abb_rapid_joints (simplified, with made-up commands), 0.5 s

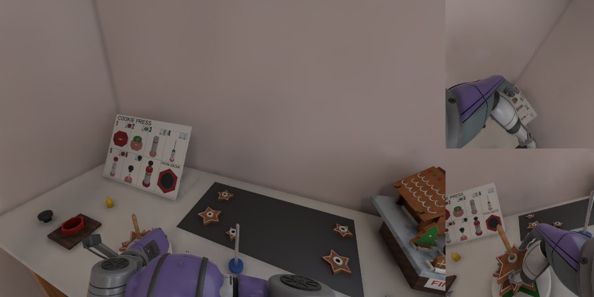R joints 74 -1 -77 79 -8 -89 146, 586 116 84, 61 41 -68, 56 -83 0, 33, tips 15 14 124, 15 79 125, 6 45 63, -10 42 56. L joints 106 57 -17 114 73 -92 100, 483 240 594, 52 -76 -40, -83 -56 0, 96, tips 15 12 123, 21 -106 124, 4 -106 125, -13 -107 122. Torso joints 452. Base. Camera 168 -18 549, 88 -18 -44, -20 -98 0
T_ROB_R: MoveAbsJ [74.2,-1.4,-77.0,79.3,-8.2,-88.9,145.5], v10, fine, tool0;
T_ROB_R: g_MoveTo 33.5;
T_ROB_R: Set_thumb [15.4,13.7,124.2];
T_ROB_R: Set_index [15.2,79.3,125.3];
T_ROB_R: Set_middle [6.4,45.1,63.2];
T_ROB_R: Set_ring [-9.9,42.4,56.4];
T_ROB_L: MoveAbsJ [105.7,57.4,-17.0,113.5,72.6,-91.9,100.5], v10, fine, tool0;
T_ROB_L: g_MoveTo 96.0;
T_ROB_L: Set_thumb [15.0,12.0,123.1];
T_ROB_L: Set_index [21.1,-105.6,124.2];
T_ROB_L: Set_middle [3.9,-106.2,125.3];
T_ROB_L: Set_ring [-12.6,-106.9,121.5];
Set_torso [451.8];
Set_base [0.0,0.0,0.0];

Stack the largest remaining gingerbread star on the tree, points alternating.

T_ROB_R: MoveAbsJ [73.9,-1.5,-77.1,78.9,-8.5,-88.5,145.7], v10, fine, tool0;
T_ROB_R: g_MoveTo 32.4;
T_ROB_R: Set_thumb [16.4,12.6,124.2];
T_ROB_R: Set_index [15.2,80.3,125.3];
T_ROB_R: Set_middle [6.5,45.1,63.1];
T_ROB_R: Set_ring [-9.9,43.4,55.4];
